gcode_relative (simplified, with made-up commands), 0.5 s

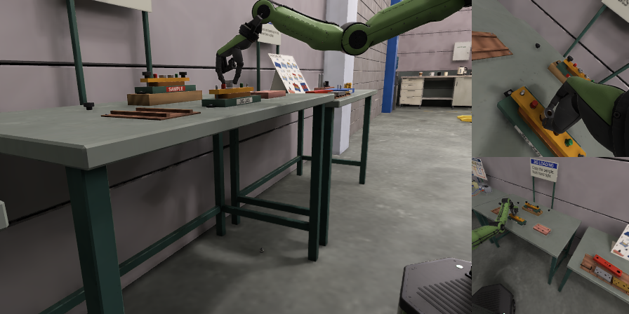R 726 -379 935, 0 0 -100, 88 -48 0, 10, tips 15 29 124, 15 65 125, 7 44 63, -10 42 56. Base. Camera 968 636 944, -24 -94 -24, -97 25 -2

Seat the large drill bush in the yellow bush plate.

G91 G1 X-1.3 Y0.8 Z-2.6 A0.0 B0.0 C0.0 S0.0
